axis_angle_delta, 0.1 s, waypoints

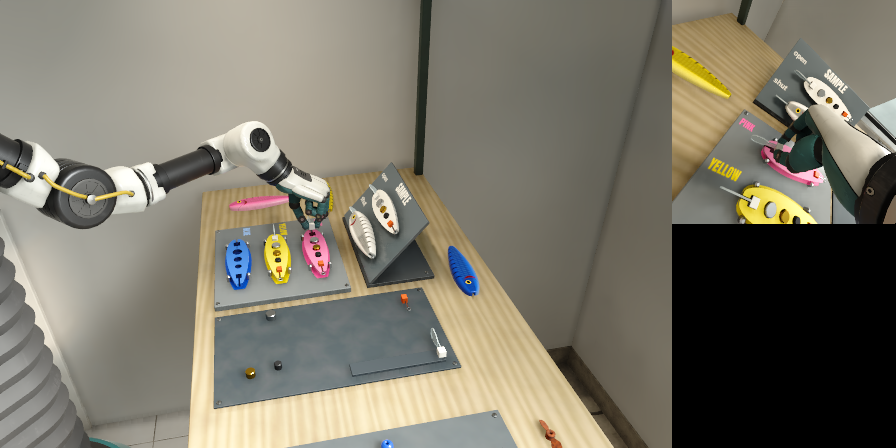R 600 -379 50, 1 0 -100, 71 -71 0, 1, tips 15 35 124, 16 57 126, 7 45 65, -10 41 58, -22 41 52. Base. Camera -148 -978 646, 69 49 -53, 56 -83 -4

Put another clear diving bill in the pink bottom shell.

position: -0.3 -0.2 -0.9; rotation: 0.55 -0.82 -0.15 12.7; gripper: 0.0; thumb: 0.1 0.8 -0.2; index: 0.1 -0.8 -0.2; middle: 0.0 0.0 0.0; ring: 0.0 0.0 0.0; little: 0.1 -0.1 0.1
base: 0.0 0.0 0.0
